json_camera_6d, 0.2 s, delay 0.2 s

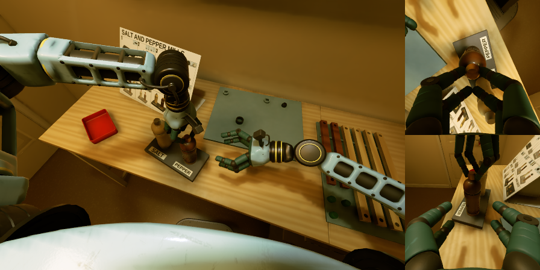R 68 46 503, -90 0 44, 26 -81 52, 66, tips 19 -41 131, 19 41 131, -19 41 131, -19 -41 131. L -59 -4 508, 0 54 84, -79 52 -33, 19, tips 18 17 131, 19 -18 131, -19 -7 128, -19 8 128. Base. Camera 608, 0 -54 -84
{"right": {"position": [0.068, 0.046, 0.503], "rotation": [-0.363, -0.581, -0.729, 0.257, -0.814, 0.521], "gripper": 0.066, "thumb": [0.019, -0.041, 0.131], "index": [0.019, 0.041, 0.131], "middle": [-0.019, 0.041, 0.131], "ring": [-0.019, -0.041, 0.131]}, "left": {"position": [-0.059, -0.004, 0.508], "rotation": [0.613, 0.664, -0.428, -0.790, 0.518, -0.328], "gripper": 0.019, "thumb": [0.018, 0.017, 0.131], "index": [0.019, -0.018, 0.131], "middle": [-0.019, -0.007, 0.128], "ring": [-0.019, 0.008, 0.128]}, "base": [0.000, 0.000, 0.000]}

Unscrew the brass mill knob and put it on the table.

{"right": {"position": [0.068, 0.046, 0.503], "rotation": [-0.362, -0.580, -0.729, 0.257, -0.814, 0.520], "gripper": 0.066, "thumb": [0.019, -0.041, 0.131], "index": [0.019, 0.041, 0.131], "middle": [-0.019, 0.041, 0.131], "ring": [-0.019, -0.041, 0.131]}, "left": {"position": [-0.068, 0.006, 0.500], "rotation": [0.996, 0.077, -0.051, -0.092, 0.841, -0.532], "gripper": 0.004, "thumb": [0.018, 0.013, 0.130], "index": [0.019, -0.011, 0.129], "middle": [-0.019, -0.012, 0.129], "ring": [-0.019, 0.012, 0.129]}, "base": [0.000, 0.000, 0.000]}
